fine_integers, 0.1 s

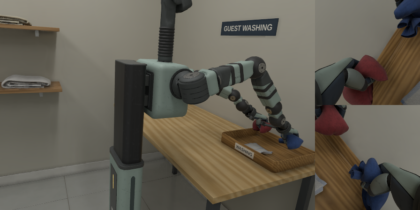R 681 -208 89, 26 0 -96, 96 2 26, 5, tips 14 34 102, 19 52 105, 3 52 105, -11 51 102. L 716 -15 91, 29 -8 -95, -92 25 -30, 6, tips 15 -33 102, 19 -53 106, 2 -49 105, -11 -46 103. Base. Camera -415 -935 548, 42 87 -26, 91 -42 6
68102,-20810,8891,20561,21016,2784,479,1397,3429,10163,1888,5166,10492,312,5172,10500,-1072,5063,10178,71570,-1529,9091,-17867,23275,-3622,570,1536,-3289,10239,1897,-5294,10593,221,-4945,10538,-1072,-4610,10341,0,0,0

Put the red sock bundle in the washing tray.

68527,-20760,5798,20384,21041,2781,0,1783,6442,8283,1643,3007,9510,404,3951,9942,-1015,4612,10016,72080,-1519,5877,-17852,23246,-3679,0,1825,-6518,8237,1594,-2670,9366,379,-3693,9918,-1059,-4413,10217,8,-29,1
